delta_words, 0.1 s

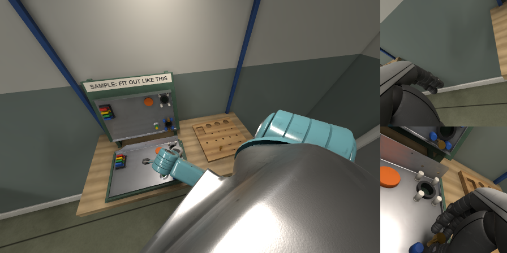R -69 577 310, -3 100 -1, 32 2 95, 13, tips 14 32 124, 25 60 126, 6 61 125. L -447 379 -98, 0 100 0, 76 0 -65, 96, tips 15 12 123, 21 -106 124, 4 -106 125. Base. Head -50 46. Camera 634, 0 72 69, 100 0 0

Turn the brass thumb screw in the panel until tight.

R right 1 down 1 tipaway 1 ccw 26 open 10t501496500i500507500m501507500 L right 0 B500500500
